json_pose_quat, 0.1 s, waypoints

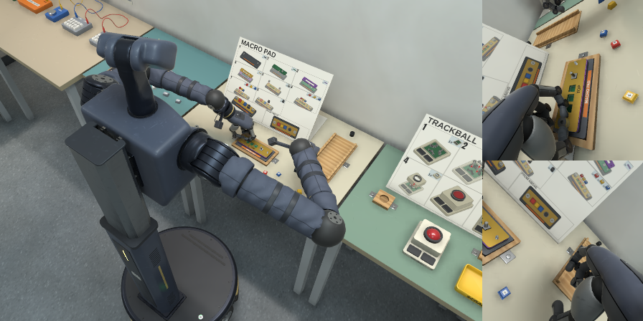R 444 -296 72, 0 0 -100, 97 22 0, 32, tips 15 14 108, 16 79 109, 6 43 74, -10 40 66, -21 39 59. L 454 -31 18, 0 1 -100, -56 83 1, 3, tips 16 -33 106, 27 -58 107, 7 -44 69, -10 -40 61, -21 -40 55. Base. Camera -413 -671 1236, 50 37 -78, 59 -80 -1
{"right": {"position": [0.444, -0.296, 0.072], "rotation": [0.001, -0.623, -0.782, 0.000], "gripper": 0.032, "thumb": [0.015, 0.014, 0.108], "index": [0.016, 0.079, 0.109], "middle": [0.006, 0.043, 0.074], "ring": [-0.010, 0.040, 0.066], "little": [-0.021, 0.039, 0.059]}, "left": {"position": [0.454, -0.031, 0.018], "rotation": [0.004, -0.295, 0.956, 0.006], "gripper": 0.003, "thumb": [0.016, -0.033, 0.106], "index": [0.027, -0.058, 0.107], "middle": [0.007, -0.044, 0.069], "ring": [-0.010, -0.040, 0.061], "little": [-0.021, -0.040, 0.055]}, "base": [0.000, 0.000, 0.000]}

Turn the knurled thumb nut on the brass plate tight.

{"right": {"position": [0.443, -0.297, 0.072], "thumb": [0.015, 0.015, 0.108], "ring": [-0.010, 0.041, 0.066]}, "left": {"position": [0.453, -0.032, 0.018], "rotation": [0.001, -0.138, 0.990, 0.000], "gripper": 0.000, "thumb": [0.020, -0.045, 0.101], "index": [0.020, -0.049, 0.102], "middle": [0.007, -0.044, 0.065], "ring": [-0.010, -0.041, 0.058], "little": [-0.021, -0.040, 0.053]}, "base": [0.000, 0.000, -0.001]}
